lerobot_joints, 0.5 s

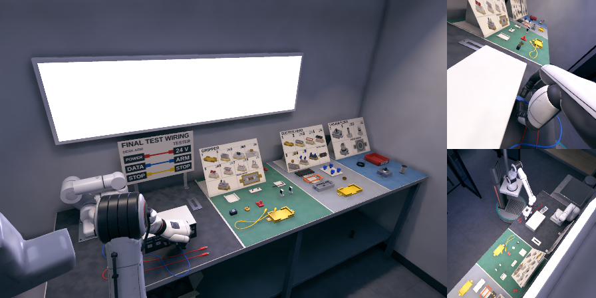R joints 35 18 119 -72 47 118, 449 -419 29, 21 -10 -97, -42 -91 0, 0, tips 24 51 154, 26 81 156, 9 64 89, -14 61 79, -31 59 72. Torso joints 483. Base. Camera -276 101 921, 60 -68 -42, -75 -67 2
{"j1.pos": 35.2, "j2.pos": 17.6, "j3.pos": 118.8, "j4.pos": -72.3, "j5.pos": 47.0, "j6.pos": 118.2, "grip.pos": 0, "thumb_x.pos": 23.9, "thumb_y.pos": 51.1, "thumb_z.pos": 153.5, "index_x.pos": 25.8, "index_y.pos": 80.9, "index_z.pos": 156.1, "middle_x.pos": 9.4, "middle_y.pos": 63.8, "middle_z.pos": 88.7, "ring_x.pos": -14.2, "ring_y.pos": 60.5, "ring_z.pos": 79.3, "little_x.pos": -31.0, "little_y.pos": 59.3, "little_z.pos": 71.9, "t1.pos": 482.9, "forward.pos": 0.0, "left.pos": 0.0, "turn_left.pos": 0.0}

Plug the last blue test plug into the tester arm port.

{"j1.pos": 34.2, "j2.pos": 19.8, "j3.pos": 115.3, "j4.pos": -70.8, "j5.pos": 50.7, "j6.pos": 117.5, "grip.pos": 0, "thumb_x.pos": 27.6, "thumb_y.pos": 66.4, "thumb_z.pos": 147.2, "index_x.pos": 28.4, "index_y.pos": 66.0, "index_z.pos": 147.7, "middle_x.pos": 9.4, "middle_y.pos": 63.9, "middle_z.pos": 88.6, "ring_x.pos": -14.8, "ring_y.pos": 60.4, "ring_z.pos": 79.7, "little_x.pos": -30.4, "little_y.pos": 59.3, "little_z.pos": 71.9, "t1.pos": 482.9, "forward.pos": 0.1, "left.pos": -0.2, "turn_left.pos": 0.0}
